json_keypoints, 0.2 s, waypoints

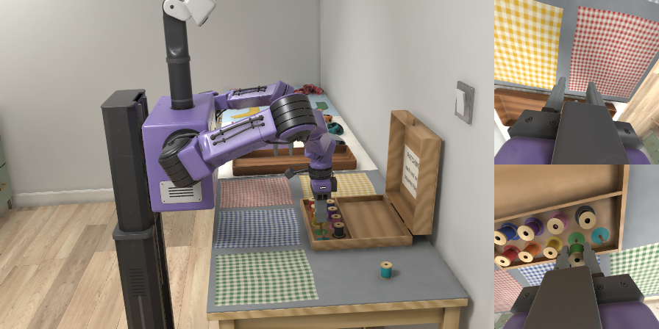R 427 -35 64, 0 0 -100, 0 -100 0, 27. L 348 339 139, 0 0 -100, -100 1 0, 42. Base. Camera 230 -1493 762, -1 94 -34, 100 -1 -5
{"right": {"points": [426.6, -35.3, 184.2, 426.9, -11.8, 64.2, 426.8, -59.0, 64.2]}, "left": {"points": [347.3, 339.0, 259.5, 316.8, 339.4, 139.3, 378.8, 338.9, 139.6]}, "base": [0.0, 0.0, 0.000]}

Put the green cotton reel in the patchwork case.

{"right": {"points": [425.8, -34.9, 170.8, 426.9, -14.3, 50.8, 426.8, -55.7, 50.9]}, "left": {"points": [347.7, 338.8, 259.4, 317.2, 339.2, 139.3, 379.2, 338.7, 139.5]}, "base": [-0.2, 0.0, -0.001]}
